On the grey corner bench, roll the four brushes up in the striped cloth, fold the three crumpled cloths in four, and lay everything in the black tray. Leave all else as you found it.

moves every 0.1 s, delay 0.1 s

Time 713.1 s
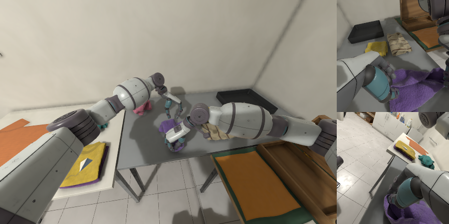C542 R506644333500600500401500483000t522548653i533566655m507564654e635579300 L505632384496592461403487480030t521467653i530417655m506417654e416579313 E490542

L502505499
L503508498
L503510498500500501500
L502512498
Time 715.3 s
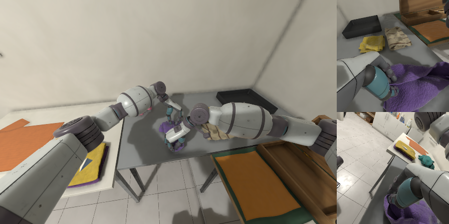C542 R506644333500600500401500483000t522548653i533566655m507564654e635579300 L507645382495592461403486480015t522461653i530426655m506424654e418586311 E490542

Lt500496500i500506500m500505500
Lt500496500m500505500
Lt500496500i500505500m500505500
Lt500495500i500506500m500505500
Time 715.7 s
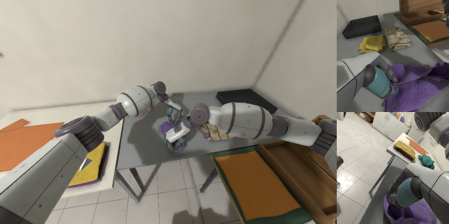C542 R506644333500600500401500483000t522548653i533566655m507564654e635579300 L507645382495592461403486479005t522457653i530432655m506430655e418586311 E490542

Lt500495500i500506499m500505500
Lt500494500i500506499m500506500
Lt500497499m500506499
Lt500489496i500508497m500503498
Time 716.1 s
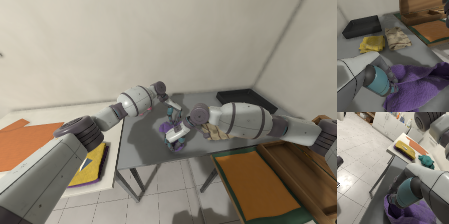C542 R506644333500600500401500483000t522548653i533566655m507564654e635579300 L507645382495592461403486479000t522456655i530435656m506437655e418586311 E490542

Lt502475491i499517493m500506496
Lt504463485i498525489m501510495
Lt504461483i498527488m501510495
hold
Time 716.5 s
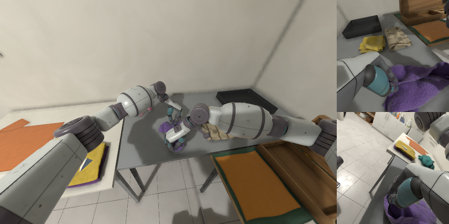C542 R506644333500600500401500483000t522548653i533566655m507564654e635579300 L507645382495592461403486479000t522454654i530437655m506439653e418586311 E490542

Lt504461483m501509495
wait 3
R501497500 L499496500
R501493500500501499500 L499491500501499499500
R502488500500503499500 L497484499502498498500e487493499
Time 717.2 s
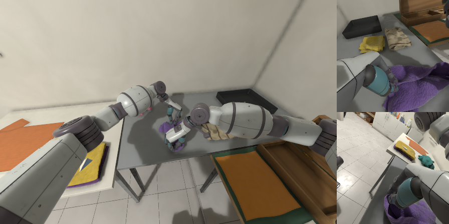C542 R506643333500600500401500483000t522548653i533566655m507564654e635578300 L507644382495592461403486479000t522454654i530436655m507439654e417586311 E490542

R503485500500504500500 L496480498502498497500
R504482500500504500500 L494476499502497497500
R505482500499505500500 L494478498502496497500
R506481502499508501500 L493478499502493498500
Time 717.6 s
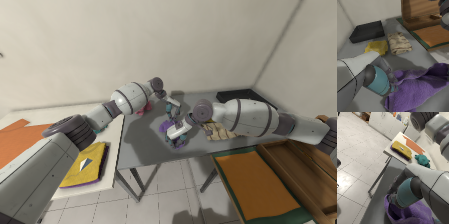C542 R507637333500600500401500489000t522548653i533566655m507564654e637576299 L505636381500593464404490475000t522454654i530436655m507439654e411584310 E490542

R507481503498511501500 L492480498501491499500
R508481503498512501500 L490480497501490499500
R509480504498512502500 L489480497501489498500e474493491
R510480504498512502500 L487481497501489498500
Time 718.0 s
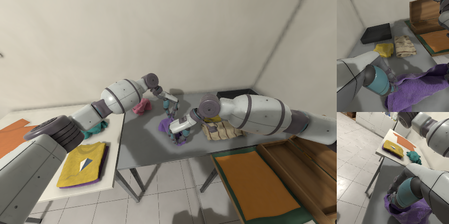C542 R510628334499600498400499505000t522548653i533566655m507564654e641572296 L502627380506594467408493462000t521454654i530437655m507439654e402582307 E490542

R511481506498513501500 L486481497501489499500
R511481506497513501500 L486482497501489499500
R511481506497513502500 L486482497501489499500
R511481506498512502500t504535484 L485482496501490498500
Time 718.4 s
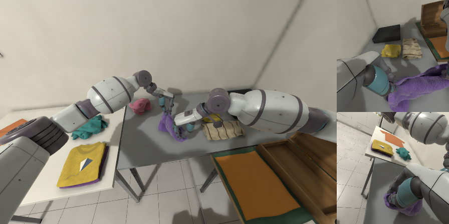C542 R515620336496600494403497523000t522548653i533566655m507564654e646567291 L496619379513594470415495447000t521454654i530437655m507439654e391579303 E490542

R511481507498512501500 L485482496502490498500
R509481507498513501500 L484482496502489499500
R508481507498513502500 L484482496501489499500
R508480507498512502500 L485482496501489499500e479489488
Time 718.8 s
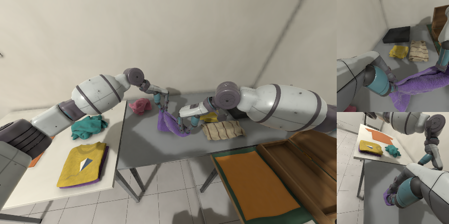C542 R519611339491599492410495543000t522548653i533566655m507564654e651562286 L489610378520595475426498433000t521454654i530437655m507439654e379576296 E490542

R507481507498512501500 L487483496501490499500
R505481507498513501500 L487482496501490499500
R504482507499513502500 L487482496501489499500
R503481507499512502500e503490498 L487480496502489500500
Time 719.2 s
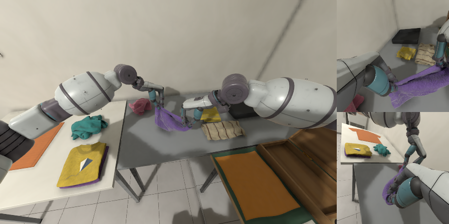C542 R521604342488599492418495558000t522549653i533566655m507565654e653560285 L485604376524595480435500424000t521454654i530437655m507439654e373573292 E490542

R503481508499512501500 L488480495502490501500
R503481509499512501500 L488481494501490501500
R503481510500512502500 L487481494501490500500e486487490
R503482511500512502500 L487481493502490500500
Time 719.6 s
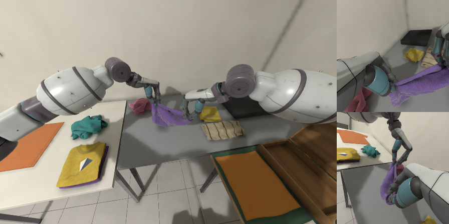C542 R522594346483598493431493572000t522549653i533566655m507565654e653556284 L480595373527595486450502414000t521454654i530437655m507439654e365568287 E490542

R502481512500513501500 L488480492502490501500
R500482512499513501500 L490482491501490501500
R500481513499512502500 L490481491501490500500
R500482515500512502500 L490481490501490500500
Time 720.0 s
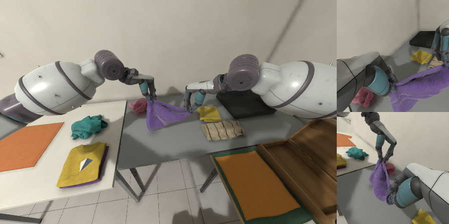C542 R522586352479598496446492584000t522549653i533566655m507565654e652555286 L475587370528596493463504407000t521454654i530437655m507439654e360564283 E490542

R500481515500512501500 L491481489501490501500
R499481516500512501500 L492481488502490501500
R499481517500512502500 L491481488502490501500e491487493
R498482517500512502500 L491481488501490501500e492486494
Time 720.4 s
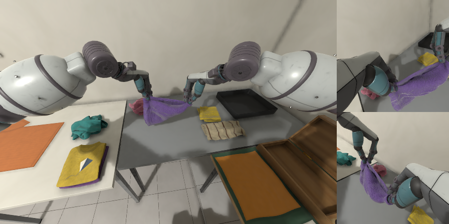C542 R522579358477597499460492591000t522549653i533566655m507565654e650554290 L472579366528596499476506403000t520454654i530437655m507438654e357561280 E490542

R498482517499512502500 L492481488501490500500
R499483516500511501500 L493483489501490500500
R498486514500509501500 L493485490501492501500
R498489511500507500500 L495488492501494501500
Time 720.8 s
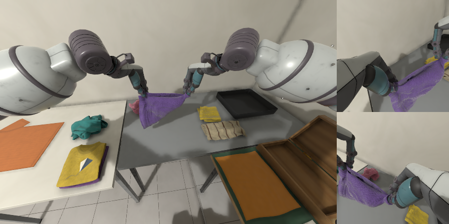C542 R521572365474597502476492597000t522549653i533565655m507565654e646553296 L469572362527596505491508401000t520453654i530437655m507438654e354556278 E490542

R499492509500506500500e494495508 L497491494500496500500
R500495505 L498495496500497500500
hold
hold
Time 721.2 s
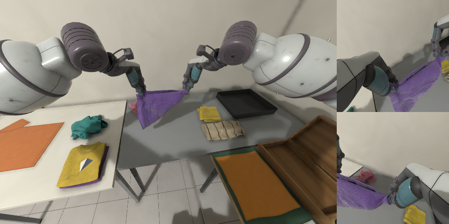C542 R520569368474596503482492598000t522549653i533565655m507565654e643552299 L467569359526596507496508400000t520453654i530437655m507438654e354554277 E490542

hold
hold
hold
hold
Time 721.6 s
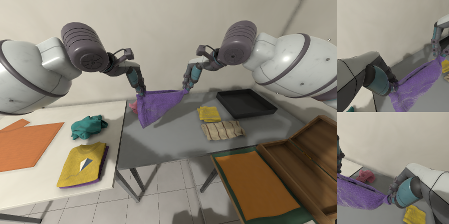C542 R520569368474596503482492598000t522549653i533565655m507565654e643552299 L467569359526596507496508400000t520453654i530437655m507438654e354554277 E490542

hold
hold
hold
hold
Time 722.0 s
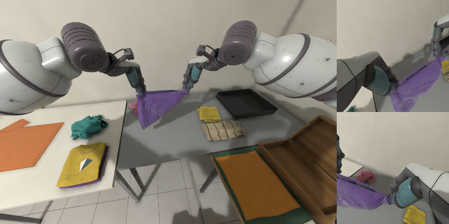C542 R520569368474596504482492598000t522549653i533565655m507565654e643552299 L467569359526596507496508400000t520453654i530437655m507438654e354554277 E490542

hold
R501500501
R501500501500501500500 L499500500
R502500500 L498500500
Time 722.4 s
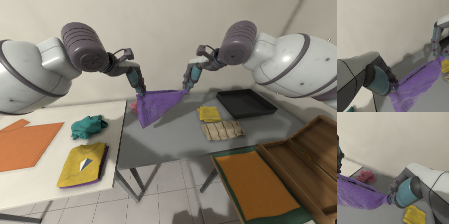C542 R521569369474596504482492598000t522549653i533565655m507565654e643552299 L467569359526596507496508400000t520453654i530437655m507438654e354554277 E490542

R503500500 L497500499
R504500500 L497500499
R504500501 L497500499
R503500501500500501500
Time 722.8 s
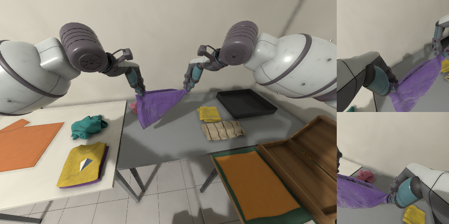C542 R522569369474596504483492598000t522549653i533565655m507565654e644552299 L466569359526596507496508400000t520453654i530437655m507438654e353554277 E490542

R503500501 L498500500
R503500500 L497500500
R503500500 L497500499
R503500500 L497500499
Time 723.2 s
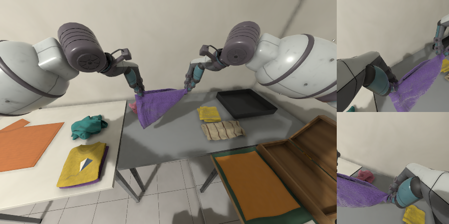C542 R523569369473596504483491598000t522549653i533565655m507565654e645552297 L466569359526596507496508400000t520453654i530437655m507438654e353554276 E490542

hold
R502500501500501500500
R502501501
L498500500
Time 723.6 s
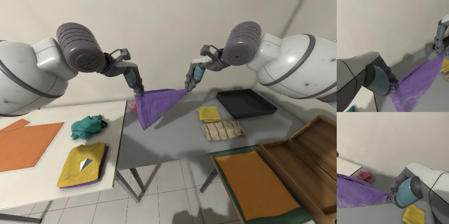C542 R523569369473596504484491598000t522549653i533565655m507565654e645552297 L465569359527596507496508400000t520453654i530437655m507438654e352554275 E490542

R501500500
hold
hold
hold
hold
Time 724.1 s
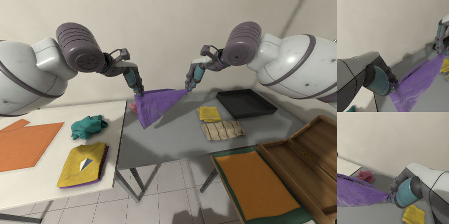C542 R523569369472596504484491598000t522549653i533565655m507565654e645552297 L465569359527596507496508400000t520453654i530437655m507438654e352554275 E490542

hold
hold
hold
hold
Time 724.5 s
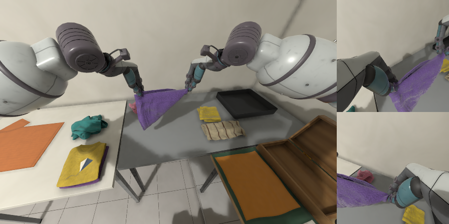C542 R523569369472596504484491598000t522549653i533565655m507565654e645552297 L465569359527596507496508400000t520453654i530437655m507438654e352554275 E490542

hold
hold
Lt505464485i498524489m500509495
Lt504471489i499520492m500507496
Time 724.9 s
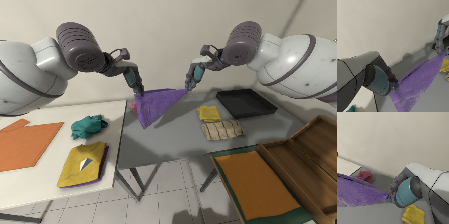C542 R523569369472596504484491598000t522549653i533565655m507565654e645552297 L465569359527596507496508400000t520453654i530437655m507438654e352554275 E490542

Lt503477491i499516493m500505497
Lt503480493i499513495m500504498
Lt502482494i499512495
Lt501484495i497511496m501503498
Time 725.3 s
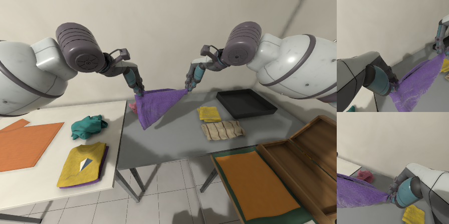C542 R523569369473596504484491598000t522549653i533565655m507565654e645552297 L465569359527596507496508400000t521453654i531436655m505438654e352554275 E490542

Lt501486496i498510496m501503499
Lt501487496
Lt502487496i499509497m500503499
Lt502487496m500502499
Li500508497
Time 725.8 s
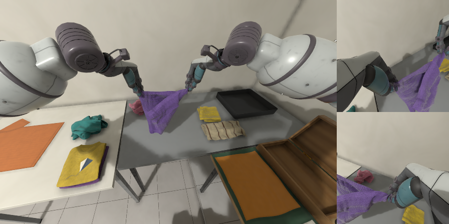C542 R524569369473596504484491598000t522549653i533565655m507565654e645552296 L465569359526596507496508400000t520454654i530437655m506438654e352554275 E490542

Lt502488496
Li499508497
Lt501488497
hold
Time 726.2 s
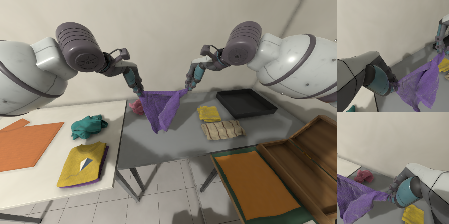C542 R524569369473596504484491598000t522549653i533565655m507565654e645552296 L465569359526596507496508400000t520455654i530438655m506438654e352554275 E490542

hold
hold
hold
hold
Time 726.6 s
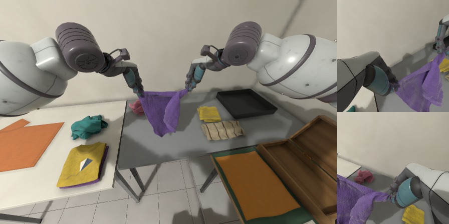C542 R524569369473596504484491598000t522549653i533565655m507565654e645552296 L465569359526596507496508400000t520454654i530438655m506438654e352554275 E490542

hold
hold
Li500507498
hold
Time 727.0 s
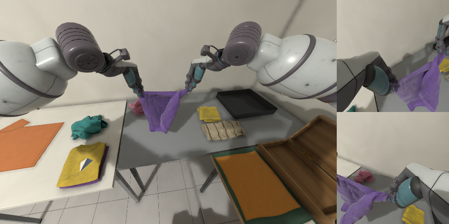C542 R524569369473596504484491598000t522549653i533565655m507565654e645552296 L465569359526596507496508400000t520454654i530438655m506438654e352554275 E490542

hold
hold
hold
hold
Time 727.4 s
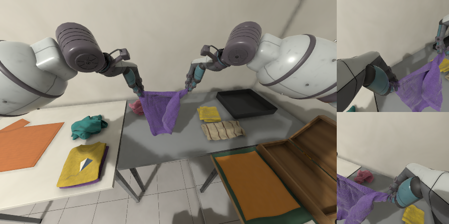C542 R524569369473596504484491598000t522549653i533565655m507565654e645552296 L465569359526596507496508400000t520454654i531436655m506438654e352554275 E490542

hold
hold
hold
hold
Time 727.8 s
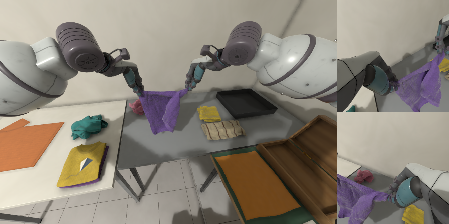C542 R524569369473596504484491598000t522549653i533565655m507565654e645552296 L465569359526596507496508400000t520454654i531436655m506438654e352554275 E490542

hold
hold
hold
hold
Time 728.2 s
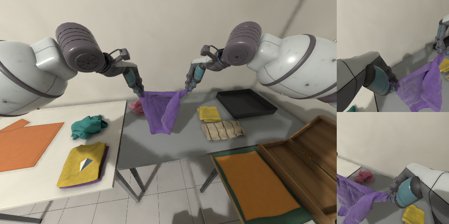C542 R524569369473596504484491598000t522549653i533565655m507565654e645552296 L465569359526596507496508400000t520454654i531436655m506438654e352554275 E490542

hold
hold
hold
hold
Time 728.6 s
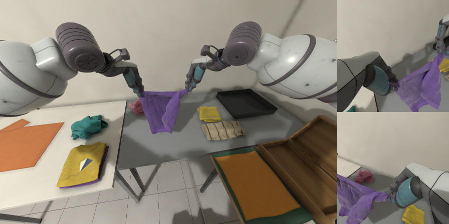C542 R524569369473596504484491598000t522549653i533565655m507565654e645552296 L465569359526596507496508400000t520454654i531436655m506438654e352554275 E490542

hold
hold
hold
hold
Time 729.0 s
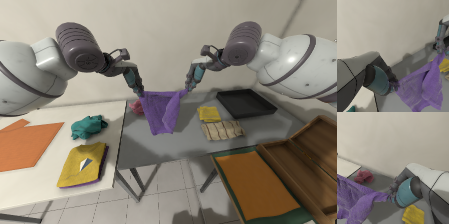C542 R524569369473596504484491598000t522549653i533565655m507565654e645552296 L465569359526596507496508400000t520454654i531436655m506438654e352554275 E490542

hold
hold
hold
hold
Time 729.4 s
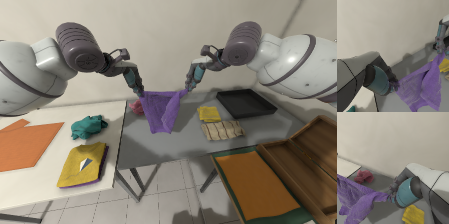C542 R524569369473596504484491598000t522549653i533565655m507565654e645552296 L465569359526596507496508400000t520454654i531436655m506438654e352554275 E490542

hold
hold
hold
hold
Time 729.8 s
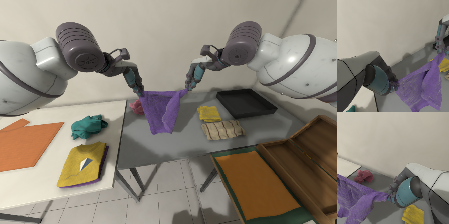C542 R524569369473596504484491598000t522549653i533565655m507565654e645552296 L465569359526596507496508400000t520454654i531436655m506438654e352554275 E490542

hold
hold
R501497500 L501497500500500501500
R501493500500499500500 L503493501t502481494i498513495m500505498
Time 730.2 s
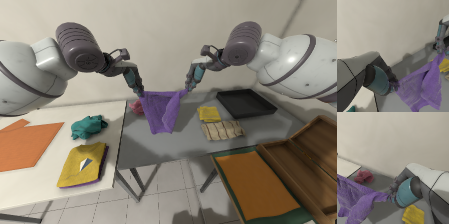C542 R524569369473596504484491598000t522549653i533565655m507565654e645552296 L465569359526596507496508400000t520454654i531436655m506438654e352554275 E490542

R502488501 L505488503501499502500t504469488i498521491m501508496
R503485501500498500500 L505485504501498503500t505462483i498526488m501511494
R503483501 L505484504500498504500
R503483500500498501500 L506484503500499504500t506462483e509484513
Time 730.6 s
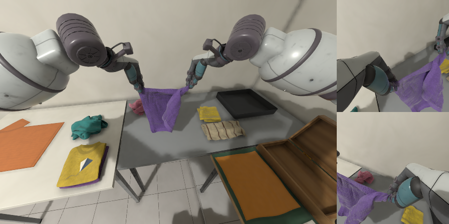C542 R525564369473596503482491598000t522549653i533565655m507565654e645550297 L466564360523597508498509400000t520453654i529437655m506438654e356550280 E490542

R503485501 L505485503500499503500
R502488501 L504487503500499503500
R501490500500499500500e500493500 L503490502500499502500
R501494500 L502494501
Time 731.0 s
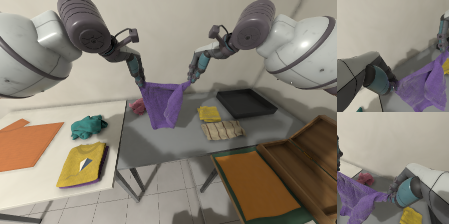C542 R525558369472596503480491598000t522549653i533565655m507565654e645549297 L468558361519598508499509400000t520452654i529437655m506439654e358545283 E490542

R501497500 L501497500
L500499500500500501500
hold
hold
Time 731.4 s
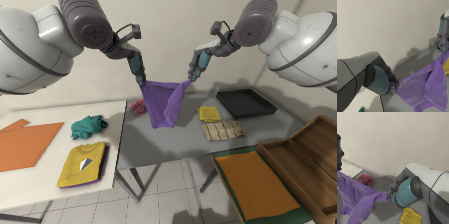C542 R526557369472596503479491597000t522549653i533565655m507565654e646548297 L468556362517598509499509400000t520452654i529437655m506439654e359544285 E490542

hold
hold
hold
Rt504532485i496480490m500491495
Rt502515493i497493495m499502498
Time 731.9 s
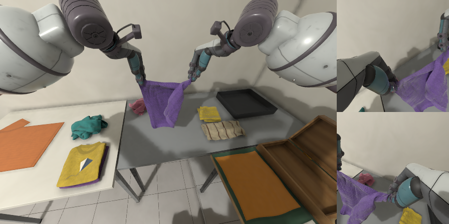C542 R526557369472596503479491597000t522549653i533565655m507565654e646548297 L468557362517598509499509400000t520452654i529437655m506439654e359544285 E490542

Rt500491499i498512500m499515500
Rt499479501i497517500m500521501
Rt501476501i498522500m501520501
Rt500485501i499514500m500511501
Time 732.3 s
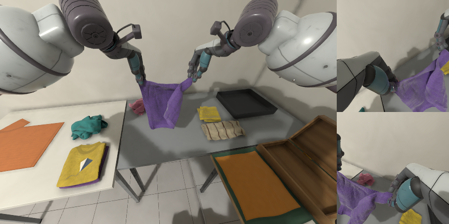C542 R526557369472596503479491597024t521536653i531579654m506582654e646548297 L468557362517598509499509400000t520452654i529437655m506439654e359544285 E490542

Rt500495500i500505500m500503500
hold
Rt500501500i500499500
hold
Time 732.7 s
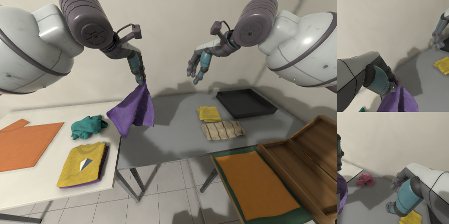C542 R526557369472596503479491597041t521527653i530588654m506589654e646548297 L468557362517598509499509400000t520452654i529437655m506439654e359544285 E490542

hold
hold
R501501501500499501500 L501499500
R504505502499498502500 L502497501500499501500
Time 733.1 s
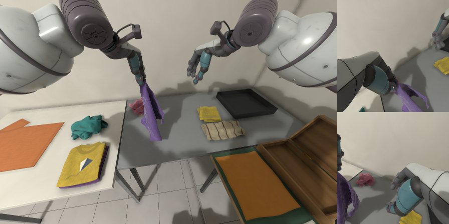C542 R526557369472596503479491597041t521527653i530588654m506589654e646548297 L468557362517598509499509400000t520452654i529437655m506439654e359544285 E490542

R509510504499497503500 L504494503501499502500
R513515506499496504500 L506491505501499503500
R516518507498495505500 L507489505501498504500
R517519507498494506500 L508488505501498504500
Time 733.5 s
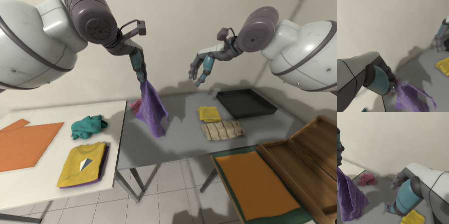C542 R530562372466594499474492596040t521527653i530588654m506589654e650550290 L470553363513599510501510401000t520452654i529437655m506439654e363541288 E490542

R517519508498494506500 L508488505501499504500
R516519508498494506500 L508488505501499504500
R515520508498494506500 L507488505501498505500
R516520508498494506500 L507488506502498505500
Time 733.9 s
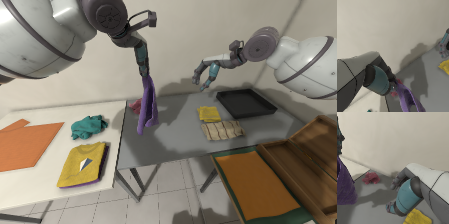C542 R536569374460591493467492594040t521527653i530588654m506589654e654552285 L473549365508599511502511401000t520452654i529437655m506439654e367537292 E490542

R516519507498495506500 L507489505502499504500
R514516506499495505500 L506490504501499503500
R510513505499496504500 L505492503500499503500
R507510504499497503500 L504494503
